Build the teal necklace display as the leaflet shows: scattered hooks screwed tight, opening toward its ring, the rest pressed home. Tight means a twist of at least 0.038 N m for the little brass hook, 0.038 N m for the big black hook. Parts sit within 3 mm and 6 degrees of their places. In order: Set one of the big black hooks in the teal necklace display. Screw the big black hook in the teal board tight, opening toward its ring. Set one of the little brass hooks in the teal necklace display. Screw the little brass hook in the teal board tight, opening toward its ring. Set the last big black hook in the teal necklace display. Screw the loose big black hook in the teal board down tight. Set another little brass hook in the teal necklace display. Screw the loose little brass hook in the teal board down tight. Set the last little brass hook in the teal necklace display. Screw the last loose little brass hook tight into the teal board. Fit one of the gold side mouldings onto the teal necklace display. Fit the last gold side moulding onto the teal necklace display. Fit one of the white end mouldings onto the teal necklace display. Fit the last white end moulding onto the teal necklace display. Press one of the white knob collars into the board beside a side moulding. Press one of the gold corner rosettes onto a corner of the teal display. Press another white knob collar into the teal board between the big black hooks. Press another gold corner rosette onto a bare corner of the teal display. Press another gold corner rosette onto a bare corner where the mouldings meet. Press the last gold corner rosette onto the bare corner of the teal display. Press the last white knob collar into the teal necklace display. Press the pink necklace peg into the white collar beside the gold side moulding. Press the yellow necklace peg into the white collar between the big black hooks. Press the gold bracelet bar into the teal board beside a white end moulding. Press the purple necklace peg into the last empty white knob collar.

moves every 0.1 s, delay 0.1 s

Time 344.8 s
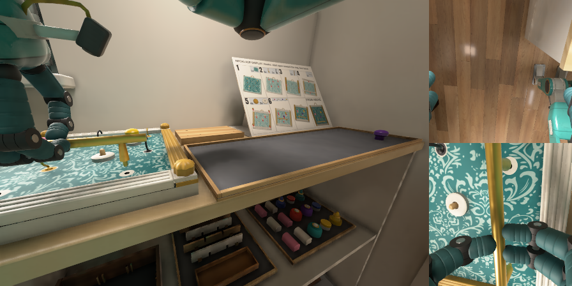C517 R452514290489596526538528412005t500487629i512510630m488509630e517463323 L386491243494600496591507541126t500575645i512426647m488426647e378437172 E477517

R500509499
R500509500
R500510500
R500511500
R500512500
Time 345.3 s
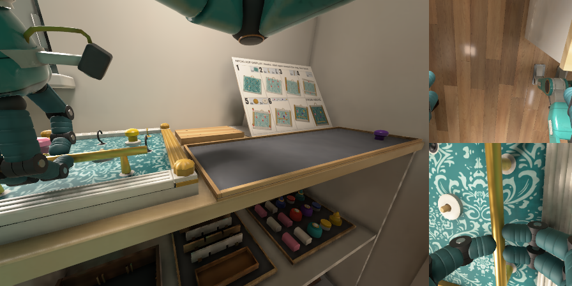C517 R452519290488595529538532413005t500487629i512509630m488509630e516465323 L387491243494600496591507541126t500575645i512426647m488426647e378437172 E477517

R501515500
R501515500
R500512500
R500507500
R500501500
